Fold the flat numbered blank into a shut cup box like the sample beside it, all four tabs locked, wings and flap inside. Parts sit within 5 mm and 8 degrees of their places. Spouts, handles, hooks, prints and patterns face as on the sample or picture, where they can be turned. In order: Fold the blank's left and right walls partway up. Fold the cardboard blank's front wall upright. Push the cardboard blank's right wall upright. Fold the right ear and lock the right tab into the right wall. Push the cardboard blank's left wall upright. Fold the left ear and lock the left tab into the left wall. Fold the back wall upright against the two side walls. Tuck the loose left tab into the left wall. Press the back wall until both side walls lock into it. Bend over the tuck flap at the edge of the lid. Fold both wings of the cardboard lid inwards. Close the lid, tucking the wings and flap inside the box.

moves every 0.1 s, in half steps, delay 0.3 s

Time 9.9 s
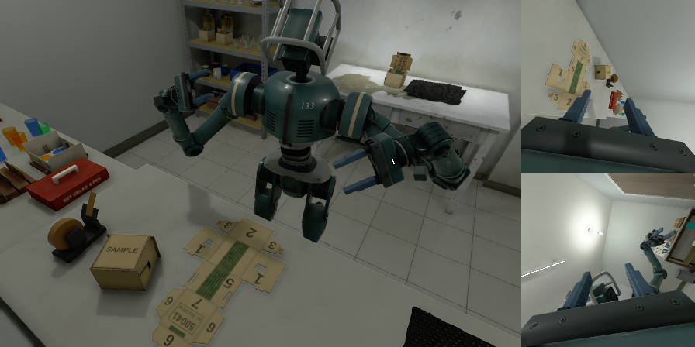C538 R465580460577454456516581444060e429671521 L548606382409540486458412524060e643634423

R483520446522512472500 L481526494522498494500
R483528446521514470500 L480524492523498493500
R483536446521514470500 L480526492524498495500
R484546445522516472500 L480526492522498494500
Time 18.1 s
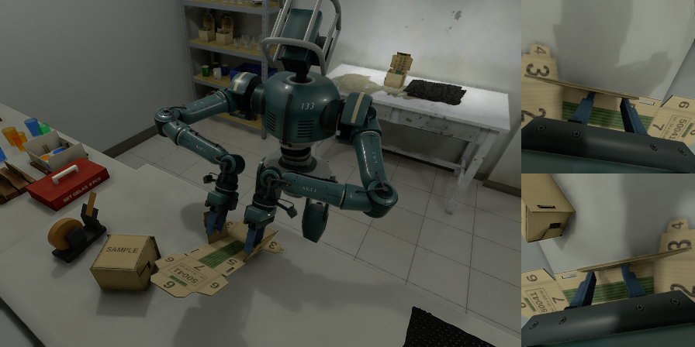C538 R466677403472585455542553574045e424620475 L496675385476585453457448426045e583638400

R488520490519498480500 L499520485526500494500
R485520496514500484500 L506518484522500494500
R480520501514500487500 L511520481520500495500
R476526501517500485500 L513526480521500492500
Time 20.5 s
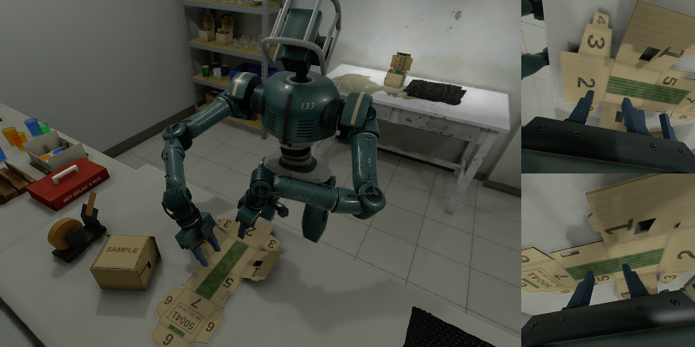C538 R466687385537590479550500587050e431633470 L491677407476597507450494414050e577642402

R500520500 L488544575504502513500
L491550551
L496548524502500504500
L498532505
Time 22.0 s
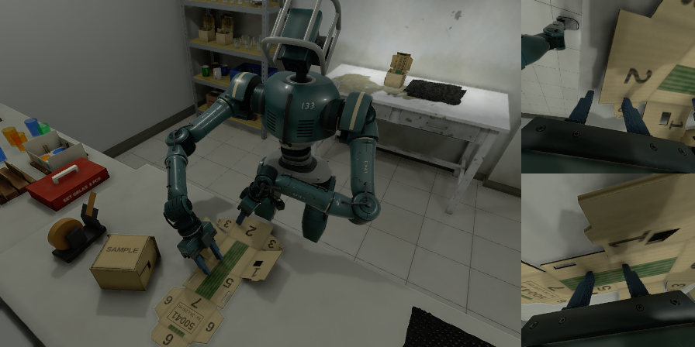C538 R466694385539589478550500587050e433638470 L487690431463592510451490414050e579656408

L490486480
L494476487
L493464486
L490454480502498499493
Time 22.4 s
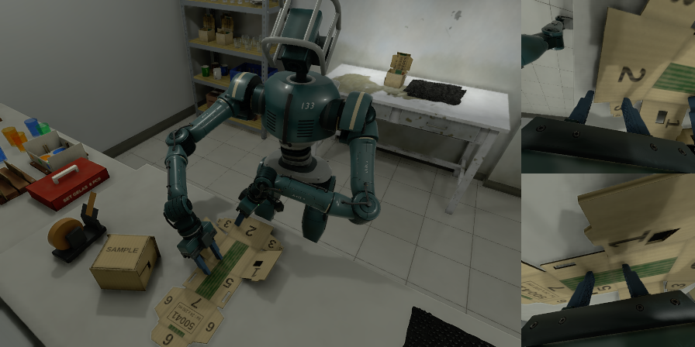C538 R466694384539589477550500587050e433638470 L486690428463592511450490414051e579655408

L485450474504498498500
L480452468505500497483
L475460457505500496500
R501510502 L473472449505500496489
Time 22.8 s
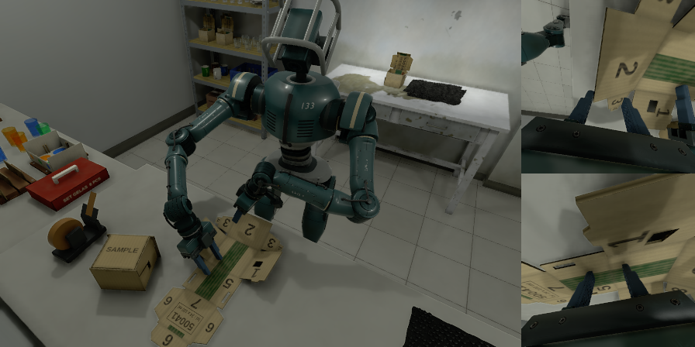C538 R466694384539589477550500587050e433638470 L484681426463592512450492414047e577652406

L471492445505500497500
L472512447505500497489
L479526466504500498500
L492534488502498499484
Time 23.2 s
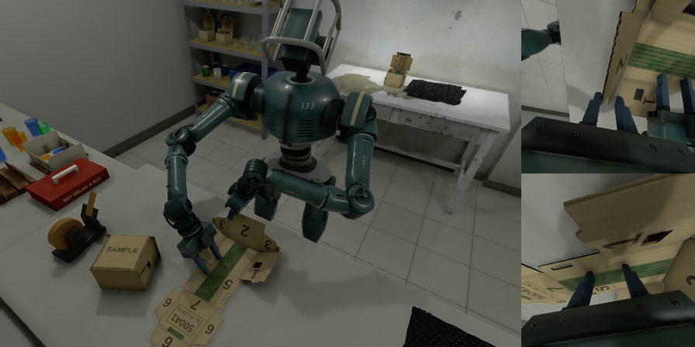C538 R466694384539589477550500587050e433638470 L479673417466593516449497414025e571646404

L501526502
L505510506500500500500
hold
hold
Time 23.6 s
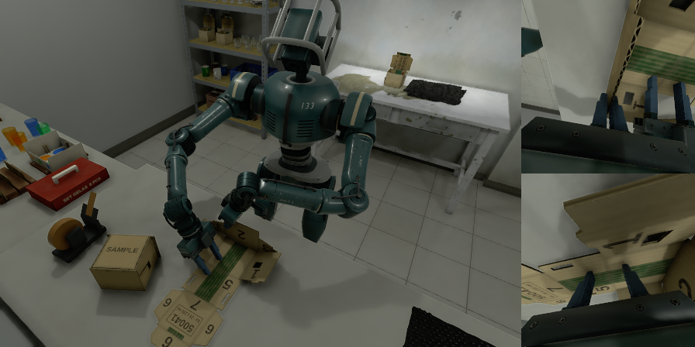C538 R466694384539589477550500587050e433638470 L476678411467592519450500413004e567646405

hold
R485476514500498500531
R471444527e462470527
R463424538496496502500e451458537
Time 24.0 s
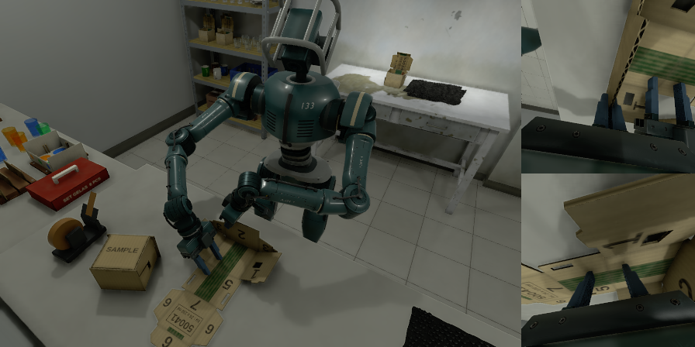C538 R466694384539589477550500587050e433638470 L476678412466592518450498413003e568646405

R466428548496492502500
R467438556496490500500 L502506504
R466446563494488501500
R466460572491486500500
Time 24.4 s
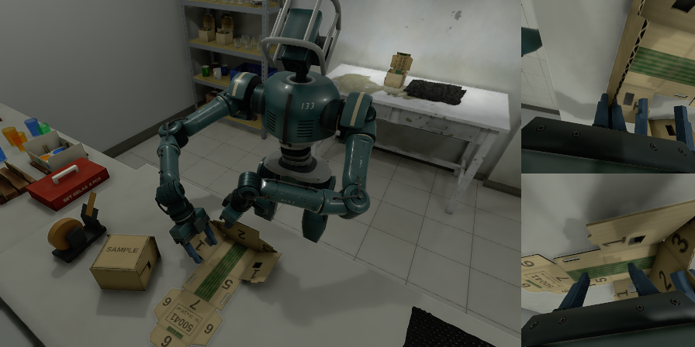C538 R460681392539589477547502588077e424631478 L477678412466592518450499413003e568646405

R467474578491486500500
R465492579494486501500
R464510577494484501500
R464536569494486501500
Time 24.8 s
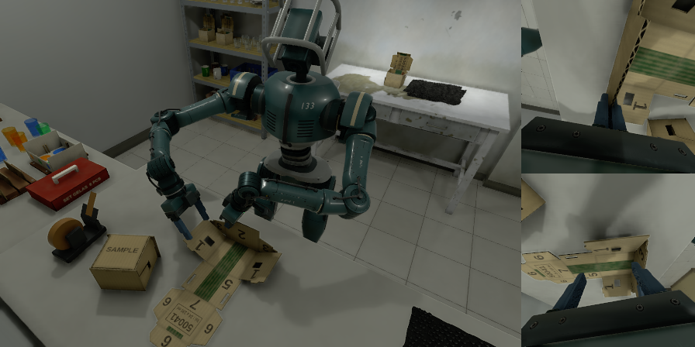C538 R454672405541588475540507591081e416629489 L477678412466592518450499413003e568646405

R468556553496490500500
R479562530e495514536
R490554512e500512513
R496532502500500500500e500504504
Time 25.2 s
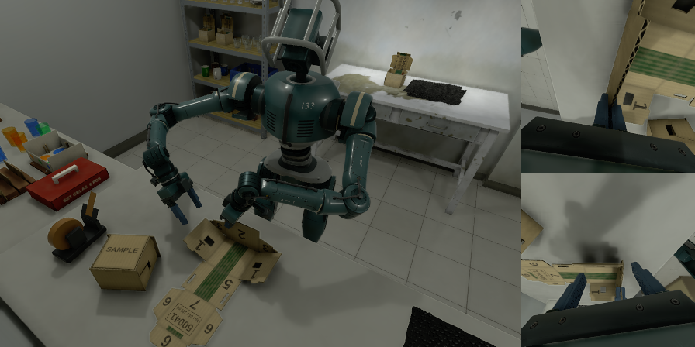C538 R446676421542587475530512594081e410630506 L477678412466592518450499413003e568646405

R500512500e500500500
hold
hold
hold
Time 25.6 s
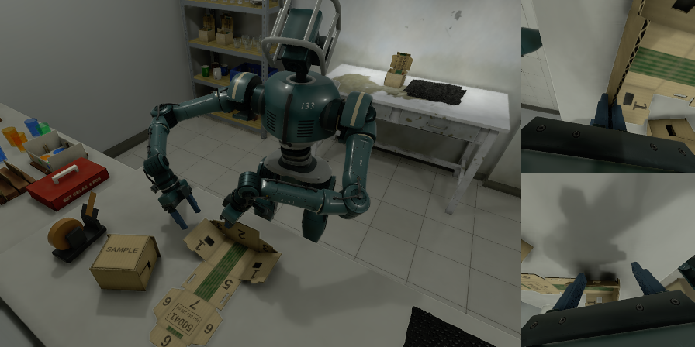C538 R444685424543587475529513595081e410633511 L477678412466592518450499413003e568646405

R509512487
R521522474500502500500
R527508473
R530482479
R529468482
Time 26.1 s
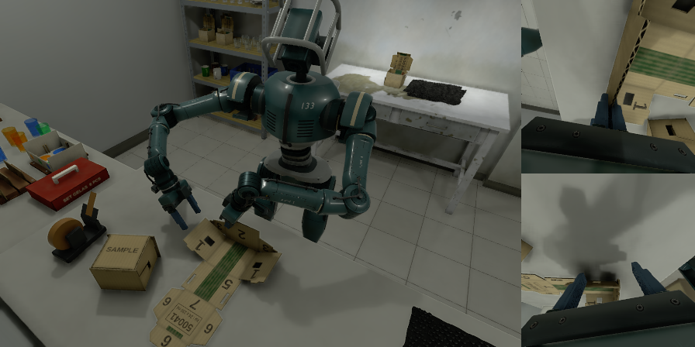C538 R445686423543587475529513595081e410633510 L477678412466592518450499413003e568646405

R533468482
R540468476
R547472473
R549492472
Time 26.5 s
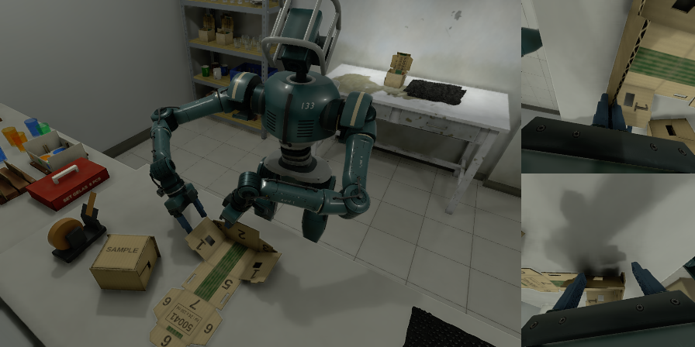C538 R451684418542587475530513595081e411633505 L477678412466592518450499413003e568646405

R545518474
R532530480
R520530486
R504520480
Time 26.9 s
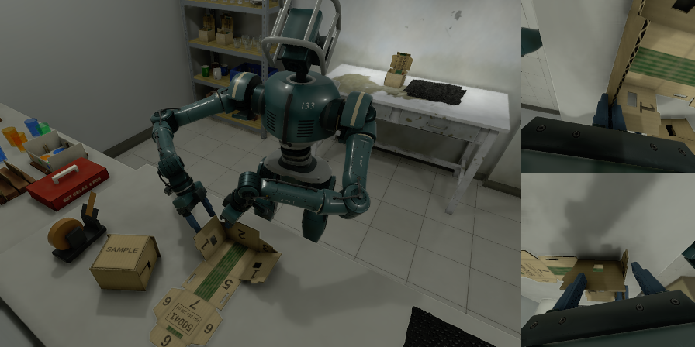C538 R460679412542587474530513594081e414633497 L477678412466592518450499413003e568646405

R489510472
R482506462500500496500
R480506459499504494500e511498477
R479508461502514490500e510500480
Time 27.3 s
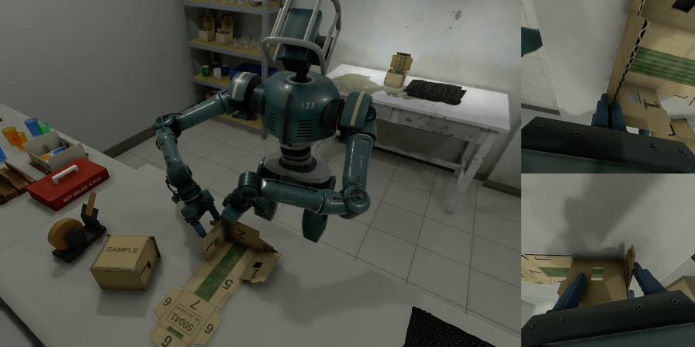C538 R465684409542587474530513594081e416636493 L477678412466592518450499413003e568646405

R482508467507524488500
R489510472510528484500
R496510478509530482500
R497508484502534486500
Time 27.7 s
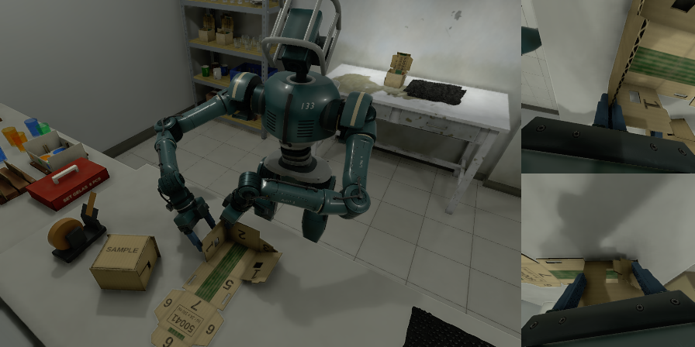C538 R461686401546585474534510593082e419636488 L477678411466592518451499413003e568646405

R494506487497538488500
R489502492494538492500
R488500493496538495500
R488500493496540495500
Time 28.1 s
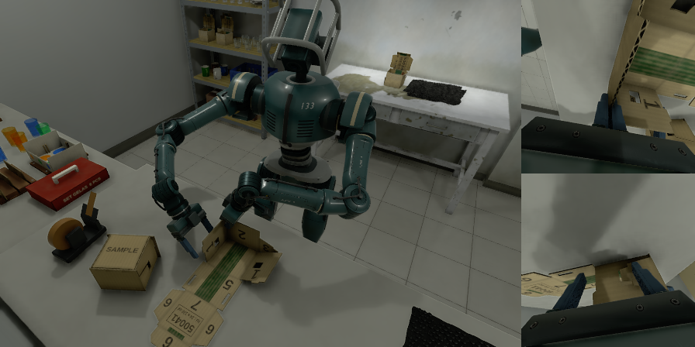C538 R459688398548582469554500584081e419639488 L477678411467593517451499413003e568646405

R489500492496540495500
R489500492496540495500
R490500489495536498500
R503498483495524498500e499494498
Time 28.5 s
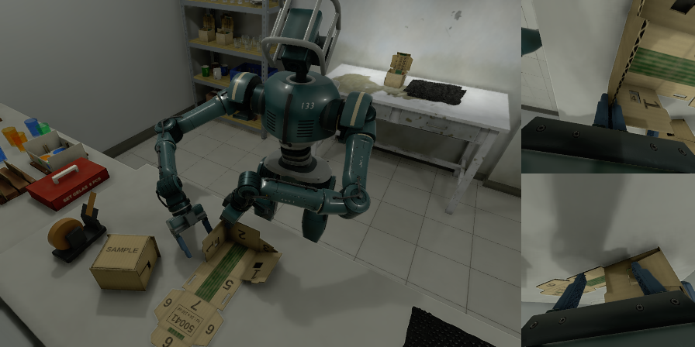C538 R456689397541579454574500567082e417639494 L477678411467593517451498413003e568646405

R515498480497508499500
R524498477497498499500
R532498478496492500500
R534498479495484498500
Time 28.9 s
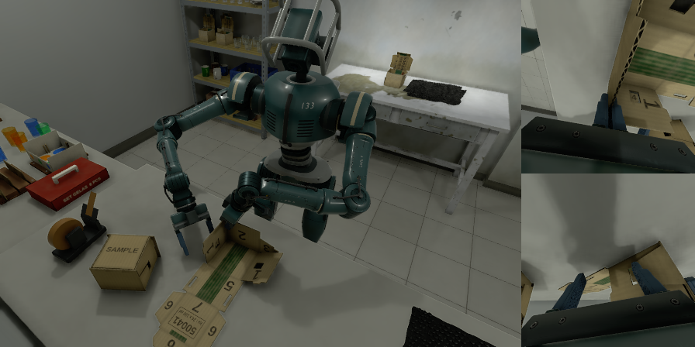C538 R456689397532577445587499550081e415638496 L477678410467593515453498412003e568646405

R538498482496474497500
R540500485498470496500
R541500489498466496500
R542500495498464496500
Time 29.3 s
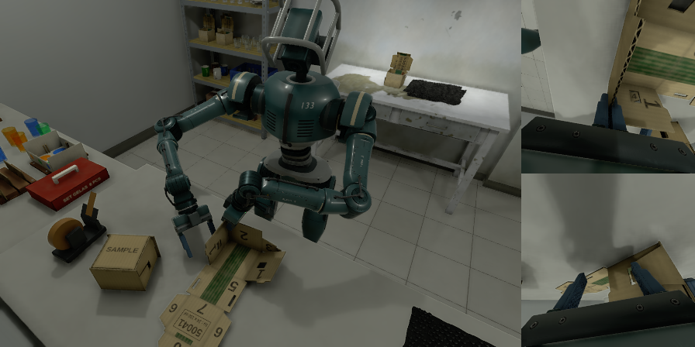C538 R458689395536578448582501558080e417639494 L478678410468594514454498411003e569646405

R542500500497464495500
R543500506499464494500
R545500509501462493500
R545500509501464493500
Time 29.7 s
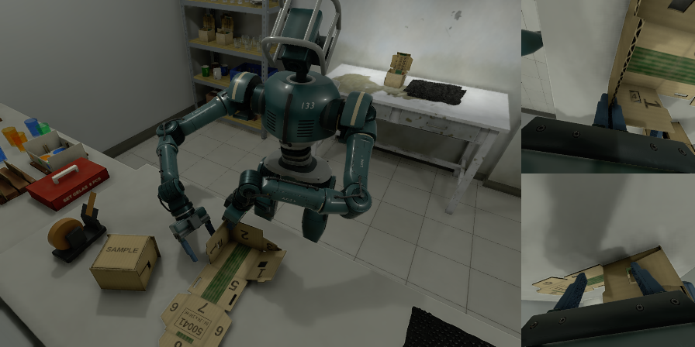C538 R461689393547578459564501576079e420640489 L479678410469594514453498412003e569645405

R545500509501470493500
R540502509504480494500
R533502508505492493500
R512502497505510491500e499498498
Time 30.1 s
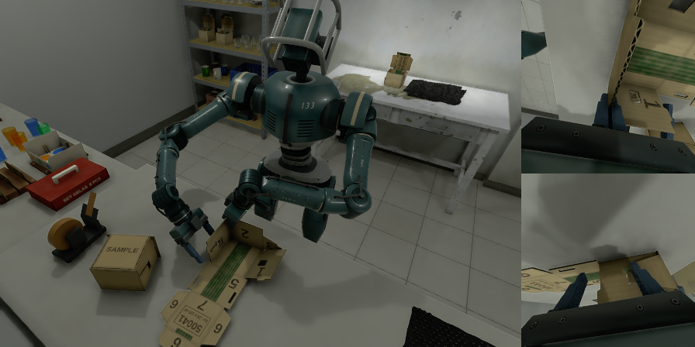C538 R463689394556578471543503590078e423641483 L479678412470594515452499412003e569646405

R489502486503522492500
R473498491504520498500
R467492505505514506500
R460486515507512510500
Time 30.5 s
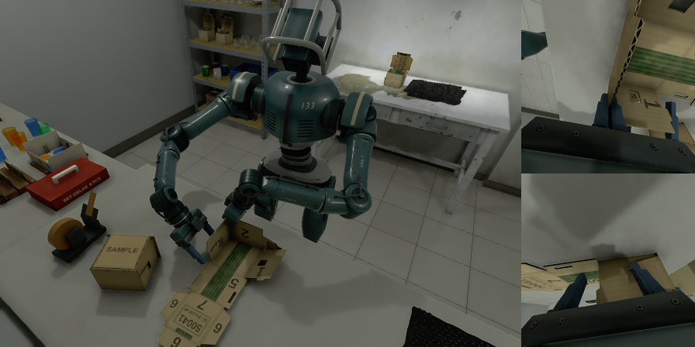C538 R463689393557578474539502592080e424640481 L479678412469594516452499412003e569646405

R460488517507510510500
R474494510
hold
R498500501
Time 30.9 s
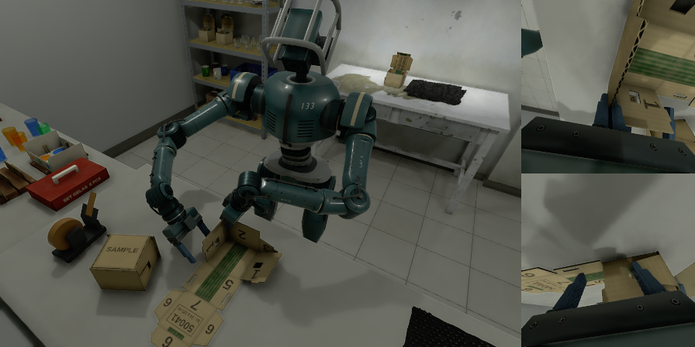C538 R457687394551581471549500587081e422638484 L477678411467593517450499413003e568646405

R498502501
hold
hold
hold
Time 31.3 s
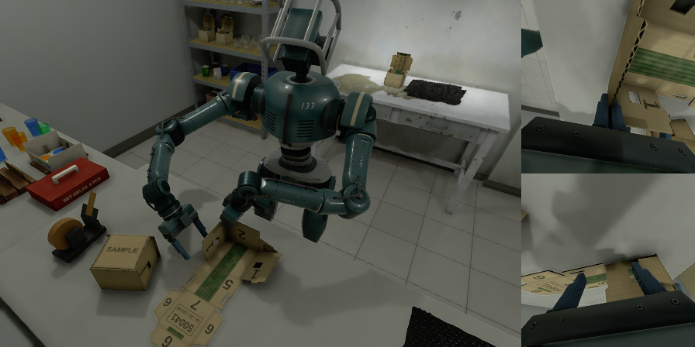C538 R453687396548583471551500586081e420637485 L477678412467593517450499413003e568646405

R497504499499514498500
R497508499498528496500
R500510500496536495500
R503508501495538494500
R505506502495536494500e485500529
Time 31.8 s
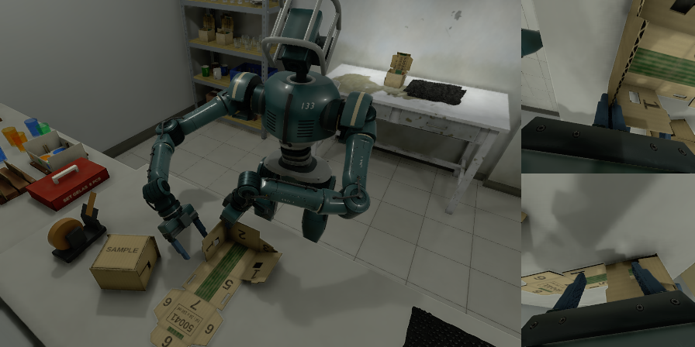C538 R453687395548583469554500584081e420637486 L477678412467593517450499413003e568646405

R507506501496536495500
R510506502496538495500
R510506502496536495500
R507506501496522497500
